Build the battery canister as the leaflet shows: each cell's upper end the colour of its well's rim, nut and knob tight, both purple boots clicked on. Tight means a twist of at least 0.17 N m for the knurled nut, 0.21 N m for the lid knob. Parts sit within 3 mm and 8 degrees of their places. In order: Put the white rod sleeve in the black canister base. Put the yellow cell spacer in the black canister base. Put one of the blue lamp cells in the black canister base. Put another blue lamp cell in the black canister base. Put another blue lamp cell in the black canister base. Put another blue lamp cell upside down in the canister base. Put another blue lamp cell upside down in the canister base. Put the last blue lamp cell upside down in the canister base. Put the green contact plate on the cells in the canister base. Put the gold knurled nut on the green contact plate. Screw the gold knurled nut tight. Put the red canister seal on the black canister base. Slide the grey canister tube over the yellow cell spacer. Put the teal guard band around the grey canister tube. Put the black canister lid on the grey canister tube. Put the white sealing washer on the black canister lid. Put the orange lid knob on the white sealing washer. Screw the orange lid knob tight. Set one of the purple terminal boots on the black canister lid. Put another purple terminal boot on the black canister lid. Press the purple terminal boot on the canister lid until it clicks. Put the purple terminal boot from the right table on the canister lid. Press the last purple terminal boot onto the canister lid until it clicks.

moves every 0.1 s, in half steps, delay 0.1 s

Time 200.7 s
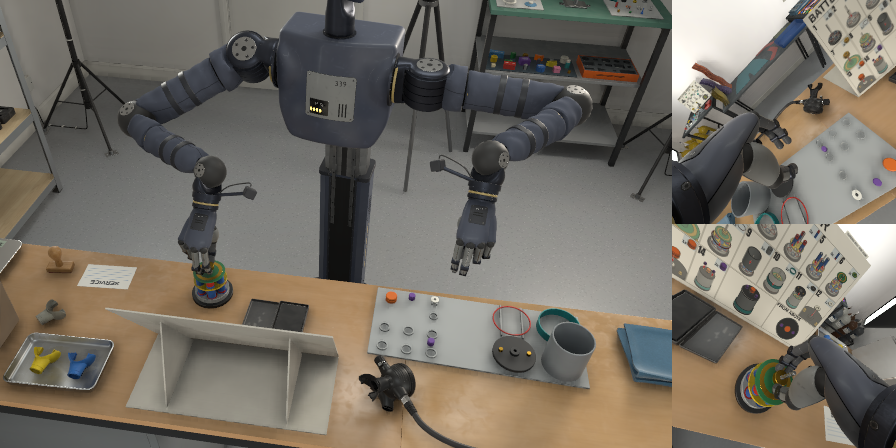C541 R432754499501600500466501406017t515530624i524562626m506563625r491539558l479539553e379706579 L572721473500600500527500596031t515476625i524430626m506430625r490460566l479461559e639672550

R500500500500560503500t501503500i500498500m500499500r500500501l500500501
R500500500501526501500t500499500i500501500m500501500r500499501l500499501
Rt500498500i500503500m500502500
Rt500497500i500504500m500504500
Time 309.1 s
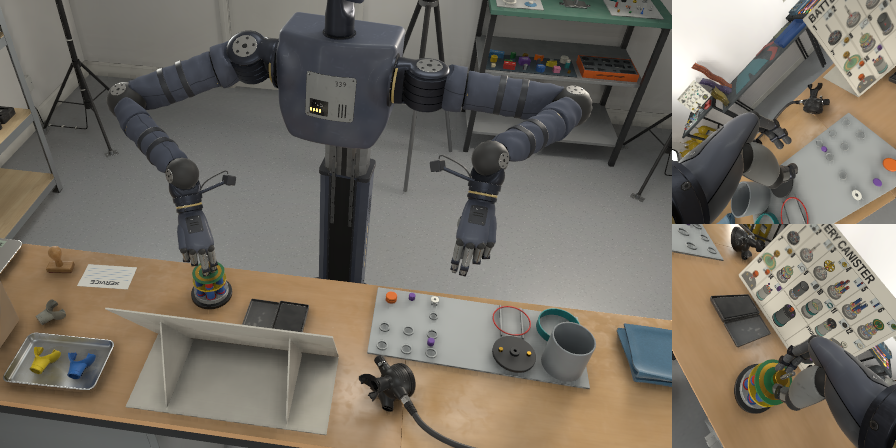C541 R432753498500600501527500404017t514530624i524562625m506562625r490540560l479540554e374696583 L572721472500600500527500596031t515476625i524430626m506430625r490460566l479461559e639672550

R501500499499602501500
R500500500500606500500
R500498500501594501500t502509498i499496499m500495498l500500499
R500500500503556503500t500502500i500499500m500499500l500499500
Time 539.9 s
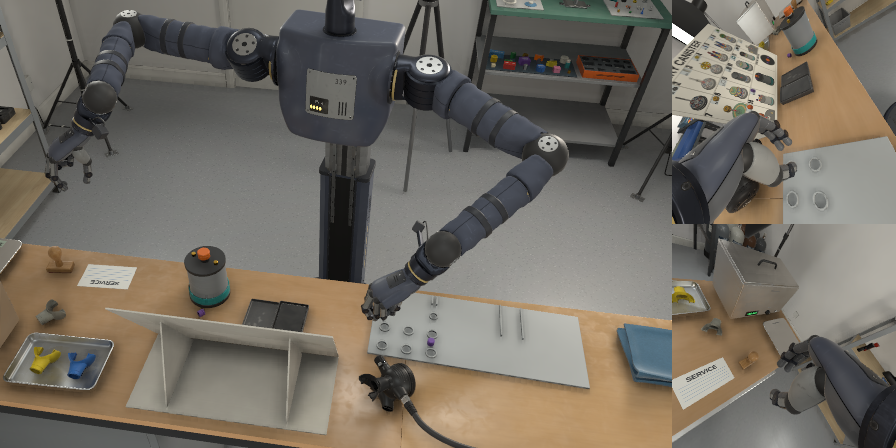C541 R350721533501600500409500459035t515522624i524572626m507572626r490540566l478539559e372666625 L537759468500600501599500516025t515473625i524433625m506433626r490460566l479461560e617681514

L596516478500528500500e515502516
L593516478499526499500
L578512482499522499500
L556510488500516500500
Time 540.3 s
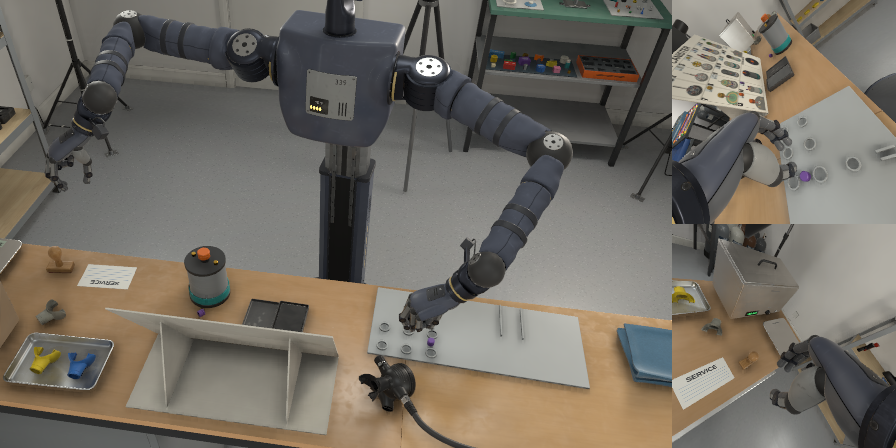C541 R351721533500600500409500459035t515522624i524572626m507572626r490540566l478539559e372667625 L558762463500600500600500496025t515473625i524433625m506433626r490460566l479461560e621683519

L529506493500508500500
L509502498
L500500500
hold
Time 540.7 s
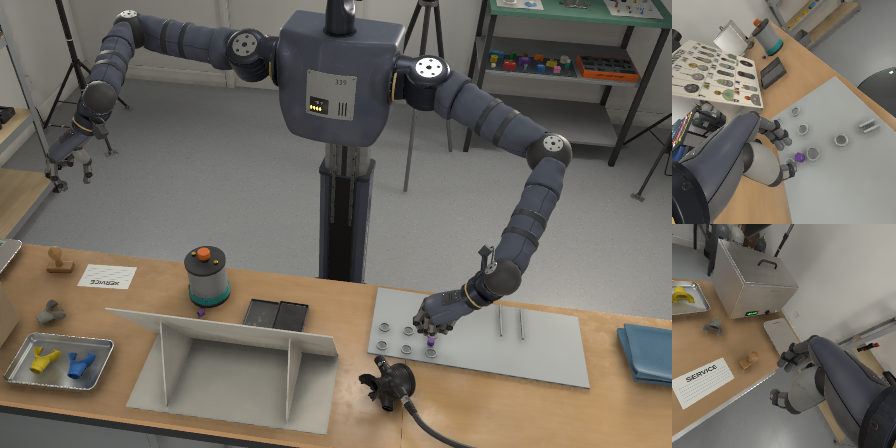C541 R351721533500600500409500459035t515522624i524572626m507572626r490540566l478539559e372666625 L563763461499600500600501491025t515473625i524433625m506433626r490460566l479461560e621684519

hold
L500522500
L499542501
L499546501500500497500
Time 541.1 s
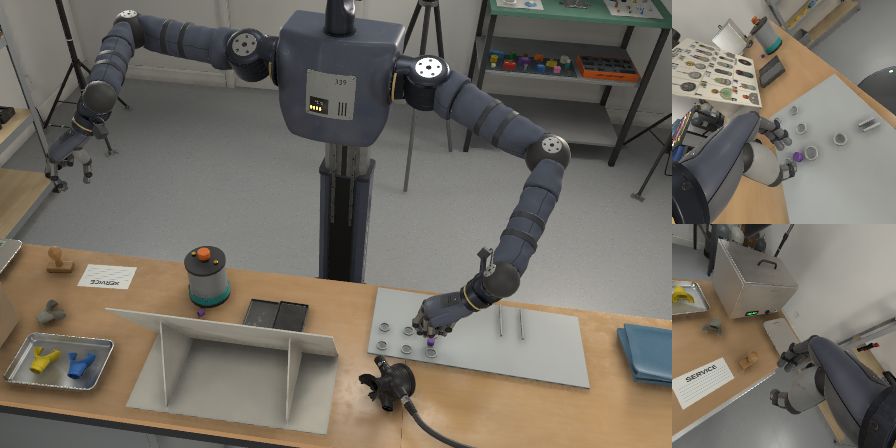C541 R350721533500600500409500459035t515522624i524572626m507572626r490540566l478539559e372666625 L563767462500600500600500491025t515473625i524433625m506433626r490460566l479461560e621685519

L499540501t500495500i500504500m500505500
L499526501t500494500i500505500
L500510500t500494500i500505500m500506500
Lt500494500i500505500m500506500
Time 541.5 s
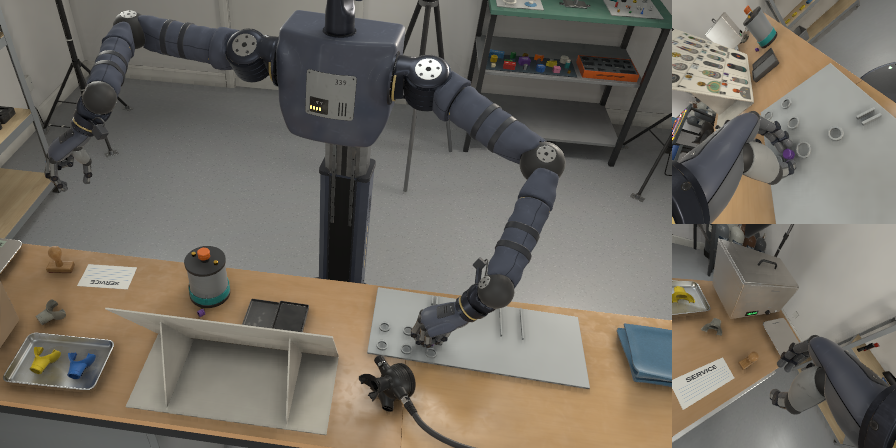C541 R350721533500600500409500459035t515522624i524572626m507572626r490540566l478539559e372666625 L563774462501600500600499491017t515469625i524437625m506437626r490460566l479461560e619688517

Lt500495500i500505500m500506500
Lt500494500i500506500m500506500
Lt500497499i499501500m500502499
Lt500492497i499503499m500503498r500500499l500500499
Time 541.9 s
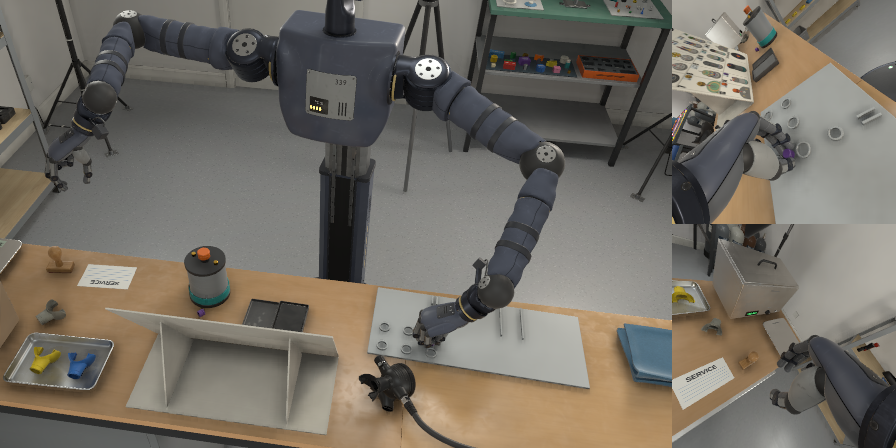C541 R350721533500600500409500459035t515522624i524572626m507572626r490540566l478539559e372666625 L563774462501600500600499491009t515466626i525441626m506442627r490460566l479461560e619689517

Lt501487495i498505497m500505496r500500497l500500497
Lt501485494i499507497m500507496l501500497
L500502500t501486496m500507497r500500497
L499498501t501487496r500500497l501499497
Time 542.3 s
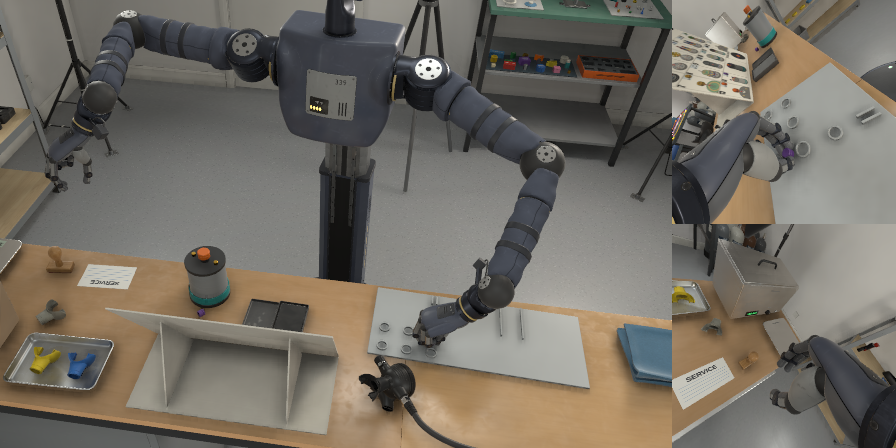C541 R351721533500600500409500459035t515522624i524572626m507572626r490540566l478539559e372666625 L563774462501600500600499491008t515464624i524441625m506442625r490460563l479461557e619689517

L494476503
L483456505499496501500r500500497
L450458513500488500500r500500497l500500498e507474502
L418468520500482500500e496478490
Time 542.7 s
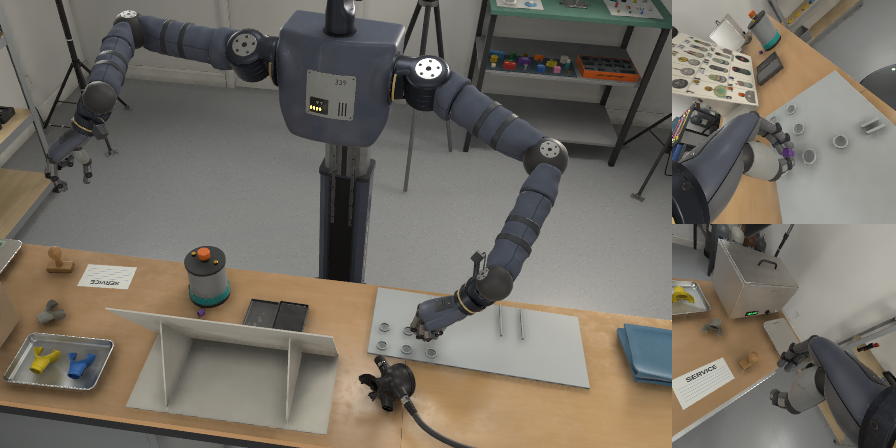C541 R351721533500600500409500459035t515522624i524572626m507572626r490540566l478539559e372666625 L560768463501600500600499494007t515464624i524441625m506442625r490460560l479460554e620687518

L404476522500478500500r500499497l500500498
L401478524501478501500
L401478524501478501500
L404478524499476501500r499499499l500499499
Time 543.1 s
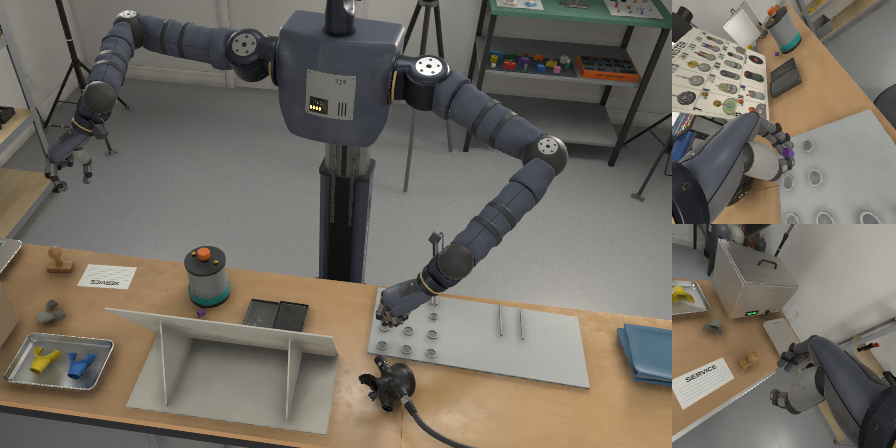C541 R350721533500600500409500459035t515522624i524572626m507572626r490540566l478539559e372666625 L539763468501600500600499510007t515464624i524441625m506442625r491459557l479460552e618683515

L402478526499476501500e465480464
L402478526501478501500
L402478526500478500500t502487496r500499499l500499499
L402478526500476500500
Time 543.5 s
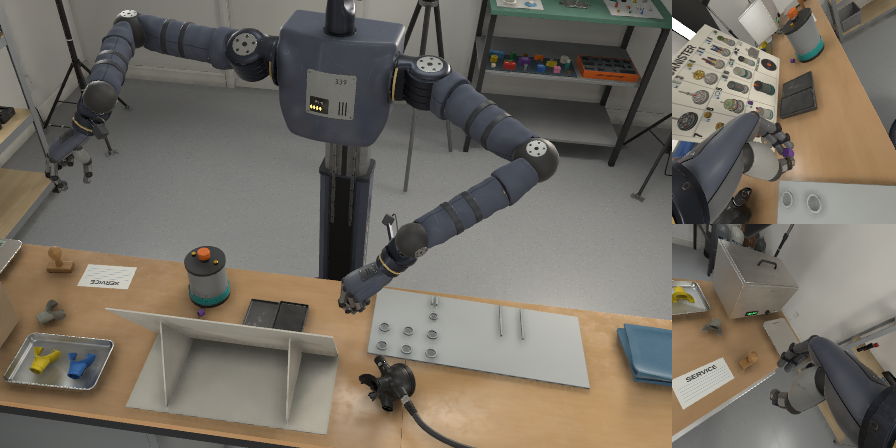C541 R351721533500600500409500459035t515522624i524572626m507572626r490540566l478539559e372666625 L517758474500600500596500526007t515464624i524441625m506442625r490458556l478459551e610680507

L404478524501474501500
L405478526500474500500
L404478527499476501500
L404478527499476501500
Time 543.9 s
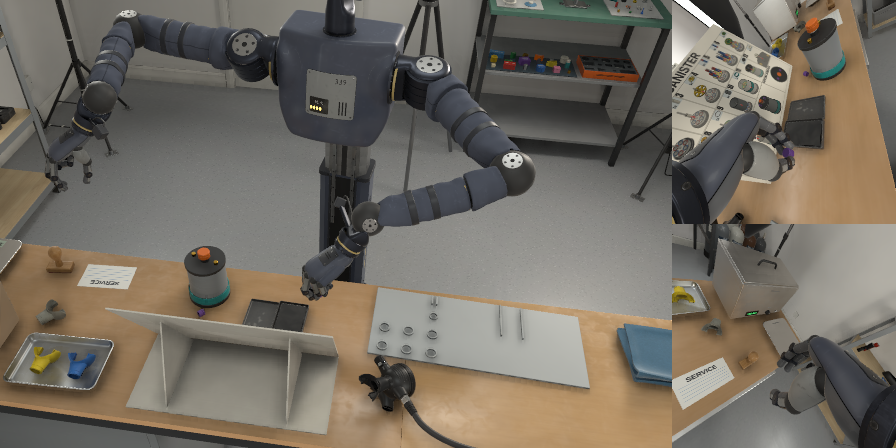C541 R351721533500600500409500459035t515522624i524572626m507572626r490540566l478539559e372666625 L495753480501600500590500544007t515464624i524441625m506442625r490458556l478458551e596683499

L404478527500476500500e408514469
L402476526500476500500e401510473
L405476526500476500500e396510480
L405478529500476500500e394510487
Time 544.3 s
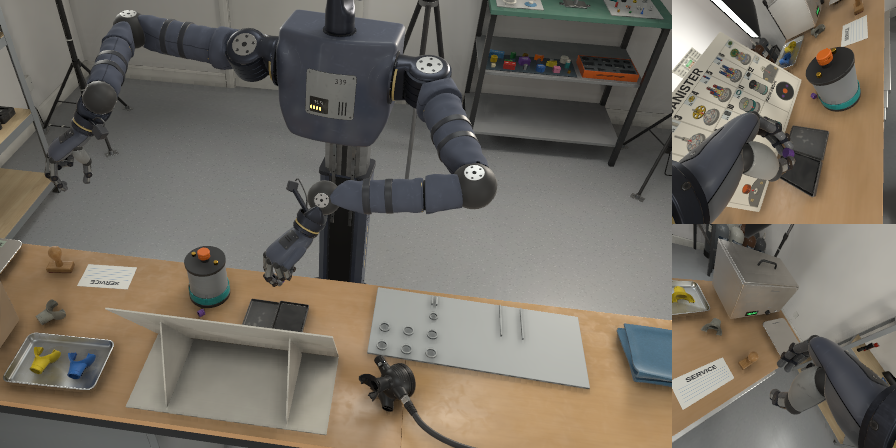C541 R350721533500600500409500459035t515522624i524572626m507572626r490540566l478539559e372666625 L474748486500600500580500560007t515464624i524441625m506442625r490458556l478458551e576687493

L404478527499476501500e388506495
L405478529499476501500e388506504
L408478529500476500500e389500511
L411478526500478500500e390496518
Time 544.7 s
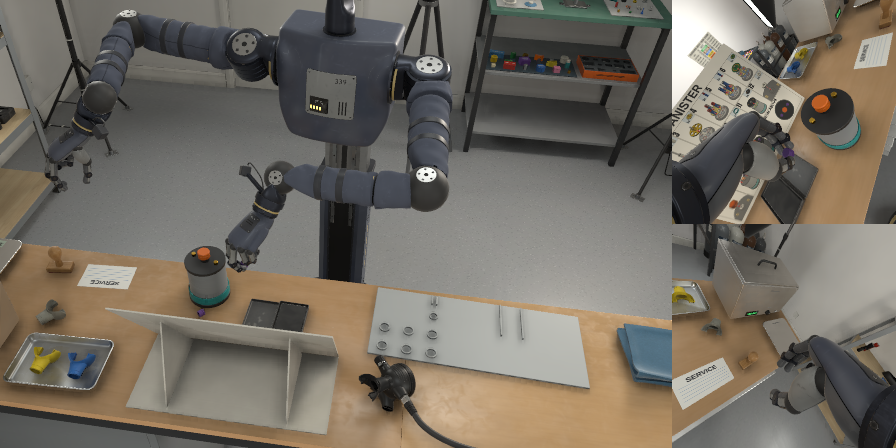C541 R350721533500600500409500459035t515522624i524572626m507572626r490540566l478539559e372666625 L452743492500600500568500573007t515464624i524441625m506442625r490458556l478458551e552688492

L428482521499482501500e413494519
L451488517499488501500e442500517
L477492507499494501500e471500510
L496498501
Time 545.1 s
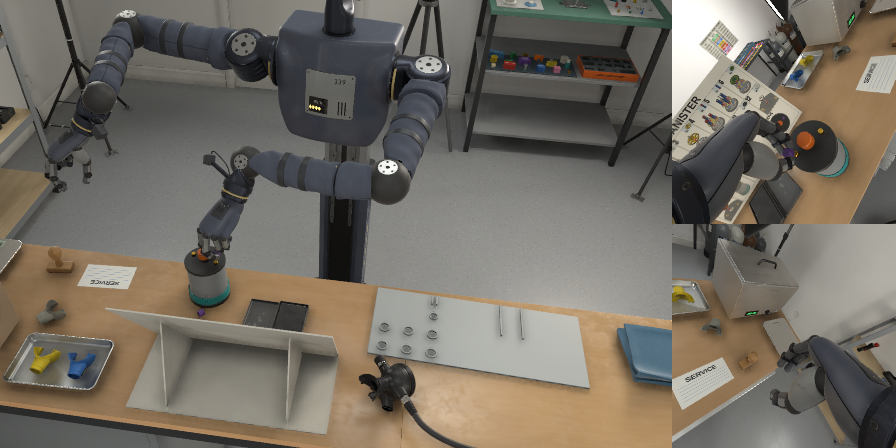C541 R350722533501600500409501459035t515522624i524572626m507572626r490540566l478539559e372666625 L438740497500600500559500581007t515464624i524441625m506442625r490458556l478458551e533687496

hold
hold
hold
hold
